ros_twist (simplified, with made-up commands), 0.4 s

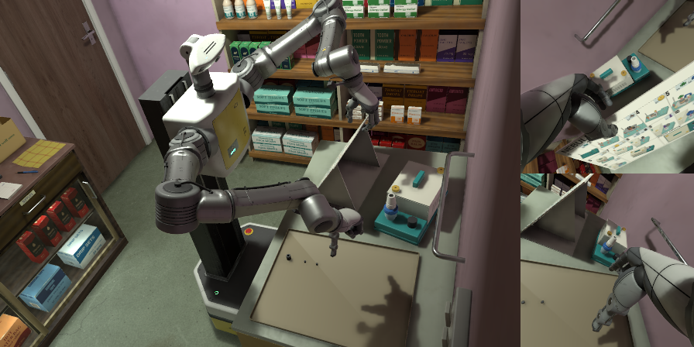R 593 -281 178, 0 0 -100, 46 89 0, 73, tips 9 -10 133, 17 111 135, 7 47 81, -11 43 72. L 542 124 297, -29 8 -95, -94 16 30, 40, tips 14 -22 134, 26 -79 135, 7 -79 135, -11 -44 71. Base. Camera 832 -1061 1168, -39 65 -65, 91 37 -18

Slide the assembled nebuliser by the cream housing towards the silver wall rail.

right_twist: {linear: {x: 0.000, y: -0.001, z: -0.001}, angular: {x: 0.00, y: 0.00, z: 0.00}}
right_gripper: {position: 0.073}
right_thumb: {thumb_x: 0.000, thumb_y: 0.000, thumb_z: 0.000}
right_index: {index_x: 0.000, index_y: 0.000, index_z: 0.000}
right_middle: {middle_x: 0.000, middle_y: 0.000, middle_z: 0.000}
right_ring: {ring_x: 0.000, ring_y: 0.000, ring_z: 0.000}
left_twist: {linear: {x: -0.050, y: 0.065, z: 0.062}, angular: {x: 0.00, y: 0.00, z: 0.00}}
left_gripper: {position: 0.062}
left_thumb: {thumb_x: -0.006, thumb_y: 0.031, thumb_z: -0.002}
left_index: {index_x: 0.000, index_y: -0.032, index_z: 0.000}
left_middle: {middle_x: 0.000, middle_y: -0.033, middle_z: 0.000}
left_ring: {ring_x: 0.000, ring_y: 0.000, ring_z: 0.000}
cmd_vel: {linear: {x: 0.000, y: 0.000}, angular: {z: 0.000}}
